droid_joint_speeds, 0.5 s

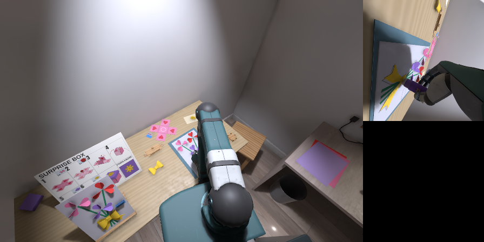R joints 12 86 132 -102 -73, 404 -103 62, 52 -70 -49, 79 61 -5, 19, tips 15 29 124, 21 62 125, 4 63 125. Torso joints 818. Base. Camera 13 152 962, 61 -17 -78, -28 -96 0

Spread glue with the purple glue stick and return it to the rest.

[0.00, 0.05, -0.05, 0.00, 0.00, 0.96, 0.000, 0.000, 0.000, 0.000, 0.000, 0.000, 0.000, 0.000, 0.000, 0.000, 0.000, 0.000, 0.000]
